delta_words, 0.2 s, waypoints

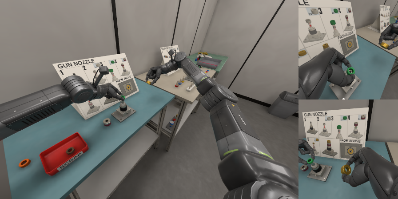R 23 280 568, -46 75 -49, -73 0 68, 15, tips 15 26 124, 15 66 125, 7 45 62, -10 43 56, -22 42 51. L -126 313 437, 65 71 27, 38 1 -92, 11, tips 15 -26 124, 17 -60 125, 6 -45 62, -11 -43 56, -22 -42 51. Base. Camera 437, 5 59 80, 100 -8 0

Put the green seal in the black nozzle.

R right 0 close 15t501514497i502486496m500499501r500500500l501500500 L down 6 tipaway 0 close 11t501482495i501516494m500500500r500500500l501500500 B500500500
